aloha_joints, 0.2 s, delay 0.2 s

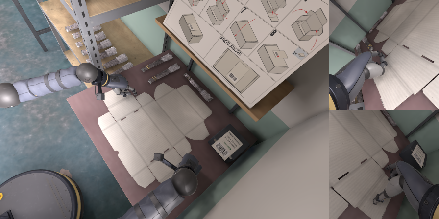R joints 75 24 -44 32 56 -69 -17, 750 -328 799, -13 -4 -99, 96 26 -14, 72, tips 15 -12 123, 15 106 124, 6 44 74, -10 40 66, -21 39 60. L joints 60 9 -36 58 29 -69 11, 743 101 786, 4 -1 -100, -96 26 -4, 0, tips 33 -79 94, 29 -109 121, 5 -40 64, -10 -38 59, -22 -38 55. Torso joints 550. Base. Camera 552 -327 1528, 37 30 -88, 79 -61 13
[1.048, 0.153, -0.626, 1.013, 0.514, -1.198, 0.185, 0.00, 0.033, -0.079, 0.094, 0.029, -0.109, 0.121, 0.005, -0.040, 0.064, -0.010, -0.038, 0.059, -0.022, -0.038, 0.055, 1.301, 0.412, -0.763, 0.555, 0.985, -1.205, -0.289, 0.75, 0.015, -0.012, 0.123, 0.015, 0.106, 0.124, 0.006, 0.044, 0.074, -0.010, 0.040, 0.066, -0.021, 0.039, 0.060, 0.550, 0.000, 0.000, 0.000]

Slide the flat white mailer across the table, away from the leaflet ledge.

[1.046, 0.147, -0.627, 0.996, 0.511, -1.192, 0.190, 0.00, 0.033, -0.078, 0.094, 0.029, -0.109, 0.121, 0.005, -0.040, 0.064, -0.010, -0.038, 0.059, -0.022, -0.038, 0.055, 1.297, 0.407, -0.762, 0.543, 0.984, -1.195, -0.294, 0.75, 0.015, -0.012, 0.123, 0.016, 0.106, 0.124, 0.006, 0.044, 0.074, -0.010, 0.040, 0.066, -0.021, 0.039, 0.060, 0.550, 0.000, 0.000, 0.000]
